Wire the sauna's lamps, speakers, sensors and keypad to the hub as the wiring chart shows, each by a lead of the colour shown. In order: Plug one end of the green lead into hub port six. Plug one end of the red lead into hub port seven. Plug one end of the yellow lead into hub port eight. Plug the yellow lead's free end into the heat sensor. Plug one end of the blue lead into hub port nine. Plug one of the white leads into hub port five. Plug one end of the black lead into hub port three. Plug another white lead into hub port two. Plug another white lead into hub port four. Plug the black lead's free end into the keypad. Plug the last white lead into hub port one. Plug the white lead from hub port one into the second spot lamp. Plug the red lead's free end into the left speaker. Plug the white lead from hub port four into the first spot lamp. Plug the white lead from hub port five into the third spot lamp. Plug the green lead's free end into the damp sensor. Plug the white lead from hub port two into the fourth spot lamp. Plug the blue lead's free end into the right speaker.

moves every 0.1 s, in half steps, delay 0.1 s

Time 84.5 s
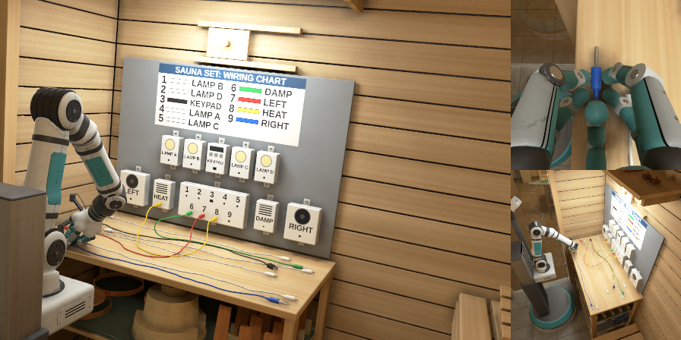C510 R361647656438575524577554533025t500476647i524492647m510513647r513483593l485495646e378530571

hold
Rm494492498l508503499
hold
Rm494491497l509503498
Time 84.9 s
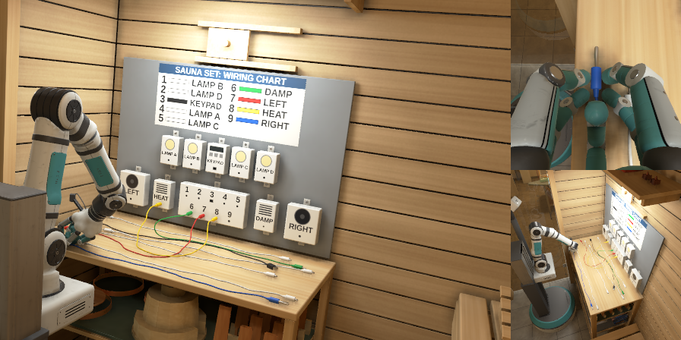C510 R361647656438575524577554533021t500476647i524492647m506508646r513483593l489496646e378530571

Rm495494497l508503497
Rm493491493l512505493
Rm490489490l513506491
Rm489489490l514507490
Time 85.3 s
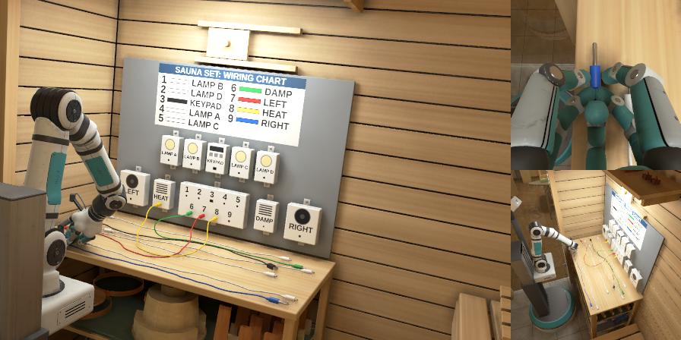C510 R361647656438575524577554533018t500476647i524492647m504504645r513483593l494497645e378530571

hold
Rm487491490l513509490
Rl513510490
hold
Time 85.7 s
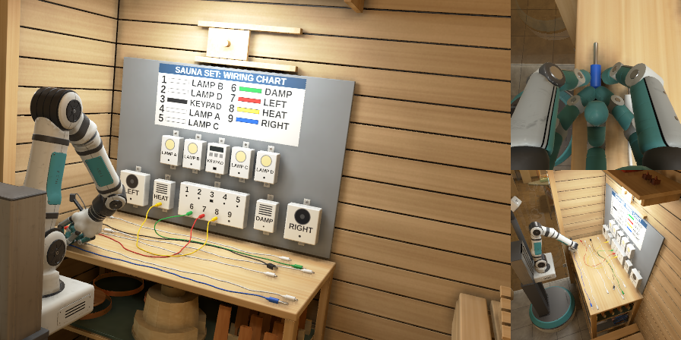C510 R361647656438575524577554533018t500476647i524492647m504504645r513483593l494497645e378530571

hold
Rm493492493l511505492
Rm492492492
hold
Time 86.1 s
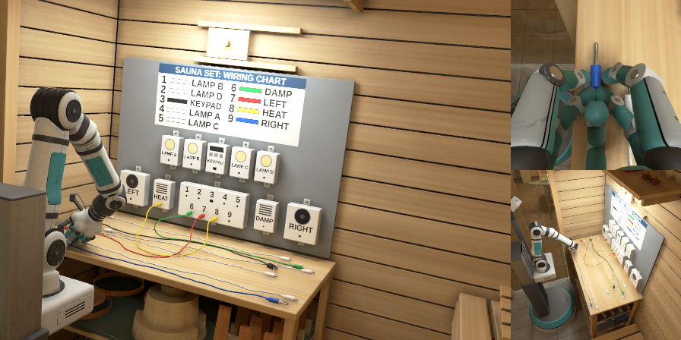C510 R361647656438575524577554533018t500476647i524492647m505504645r513483593l495497645e378530571

hold
hold
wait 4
R502470499509500498500
R503440500516502494500
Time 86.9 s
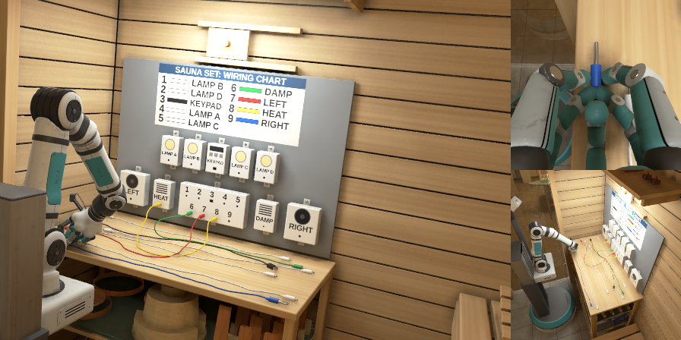C510 R361645657438574526578553534018t500476647i524492647m505504645r513483593l495497645e378529568

R511418509518510490500
R519412526517520489500
R533426548511528491500
R544448565503534495500
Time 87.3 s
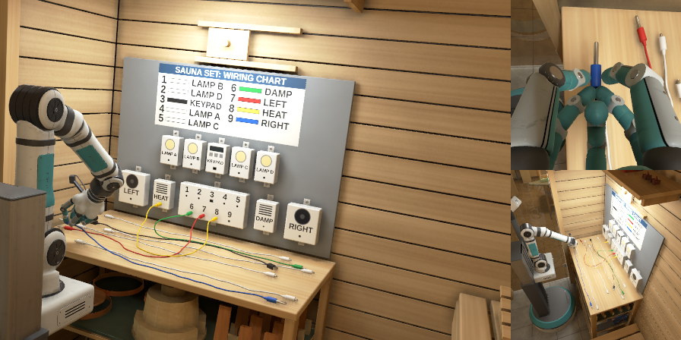C510 R365627663449575542586543529018t500476647i524492647m505504645r513483593l495497645e373529553

R556468566497536497500
R561482553497536500500
R565488539496536501500
R567490527496536501500
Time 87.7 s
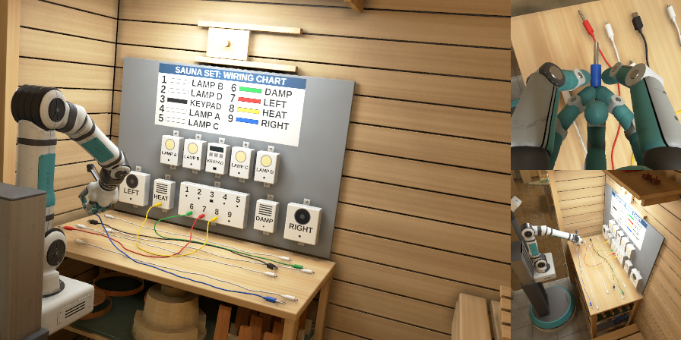C510 R378623676462577552590543503018t500476647i524492647m505503645r513483593l495497645e374529557

R570494517498536501500
R568496513498536501500
R570496509497536503500
R572496505498536504500
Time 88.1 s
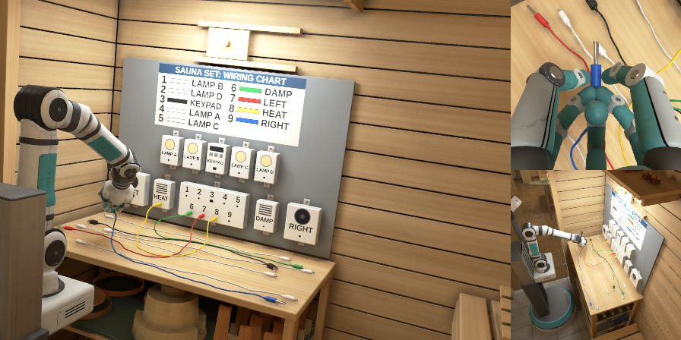C510 R396622680477577559586545474018t500476647i524492647m505503645r513483593l495496645e375529558

R575496502500536503500
R575496499500534503500
R577496498500536503500
R580496498501536504500
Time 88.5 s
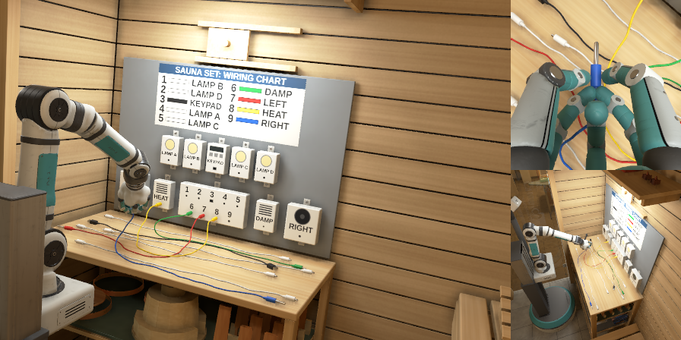C510 R411621680490577563576547455018t500476647i524492647m505503645r513483593l495496645e375529559

R584498497501536504500
R588498496501536504500
R594498496503536503500
R598498495503534503500
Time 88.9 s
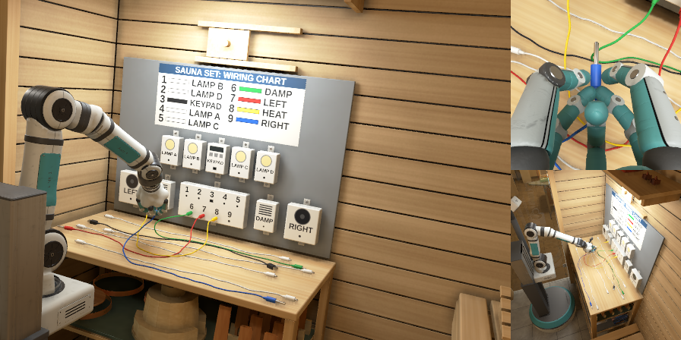C510 R431621680504576564559550437018t500476647i524492647m505503645r513483593l495496645e378529563

R601498498503532503500
R602498500504530502500
R602500500503528500500
R602502500503526500500
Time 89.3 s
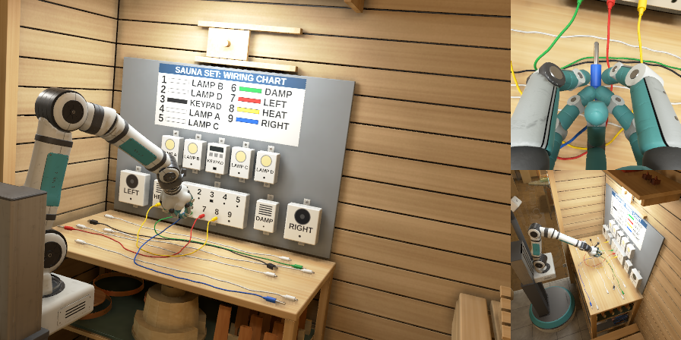C510 R456621681518575563541553425018t500476647i524492647m505503645r513483593l495496645e384530570

R602508506503522500500
R597516515503518500500
R585528535
R568536552500504500500
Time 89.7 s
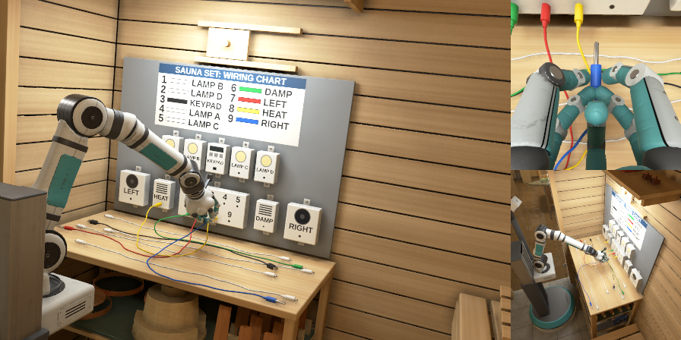C510 R477626687524575562532554422018t500476647i524492647m505503645r513483593l495496645e396534580

R546532558
R526518549502500499500
R509506526
hold
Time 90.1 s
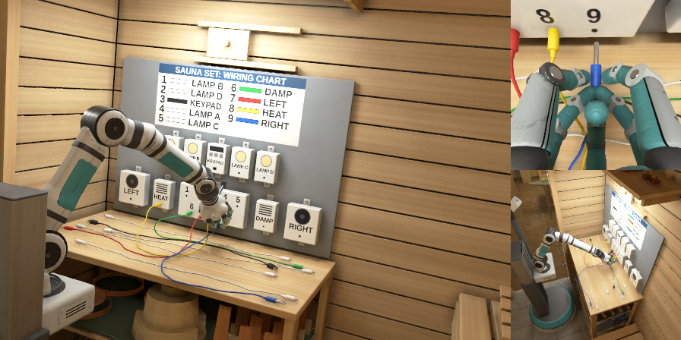C510 R482630695524575562532554422018t500476647i524492647m505503645r513483593l495496645e404540589

hold
hold
hold
hold
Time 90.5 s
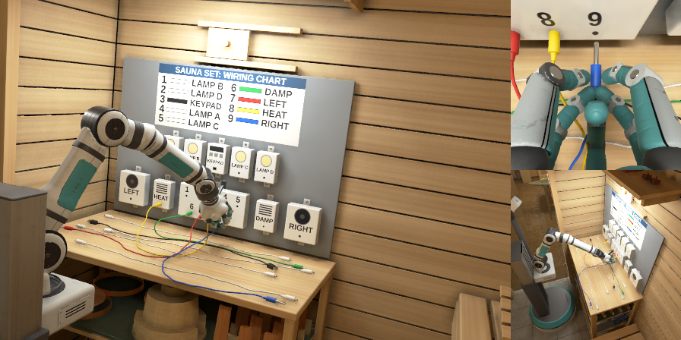C510 R482630695525575562532554422018t500476647i524492647m505503645r513483593l495496645e404540589

hold
R499498498
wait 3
R502500506
R503502513
R503502513
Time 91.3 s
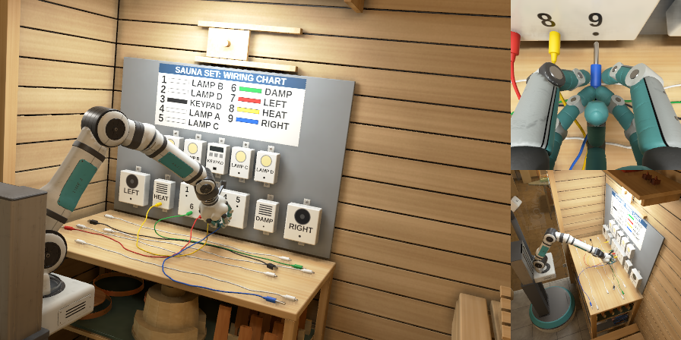C510 R482630697525575562532554422018t500476647i524492647m505503645r513483593l495496645e404541590

R503498510
R504496507
R502498506
R501496504
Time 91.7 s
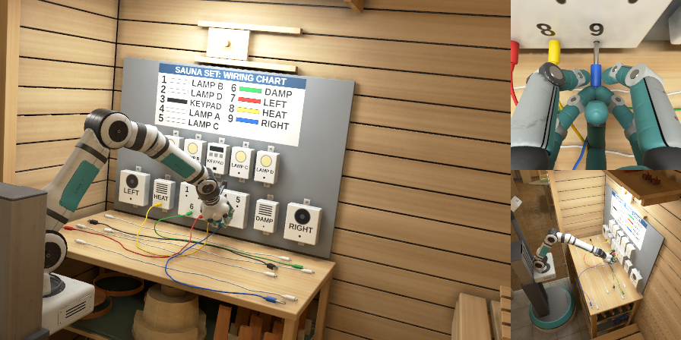C510 R483631699525575562532554422018t500476647i524492647m505503645r513483593l495496645e405542592

R501494502
hold
R500496500
hold
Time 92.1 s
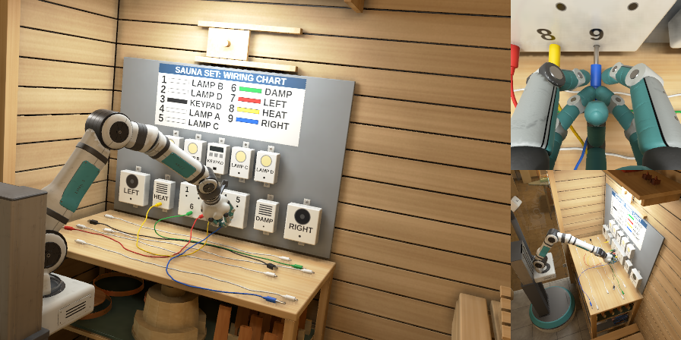C510 R484630700525575562532554422018t500476647i524492647m505503645r513483593l495496645e406542592

hold
R500496497
R502492499
R503490500
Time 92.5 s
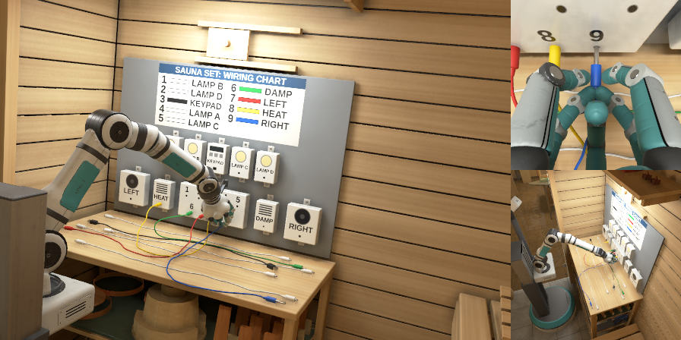C510 R484630700525575562532554422018t500476647i524492647m505503645r513483593l495496645e406542592

R504490502
R504494505
R505496509
R505496512
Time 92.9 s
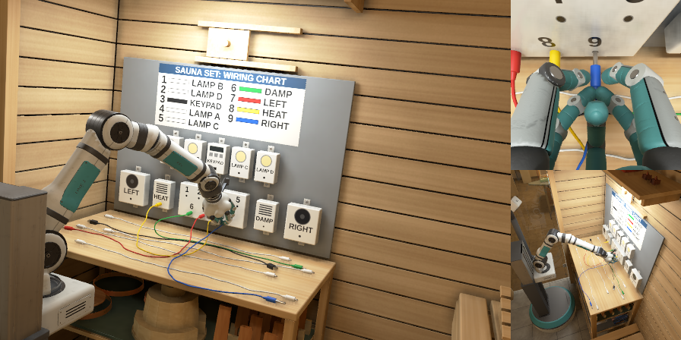C510 R485629701524575562532554422018t500476647i524492647m504505645r513483593l494498645e406542593

R504496515502500499500
R506498516
R506498513
R507496515
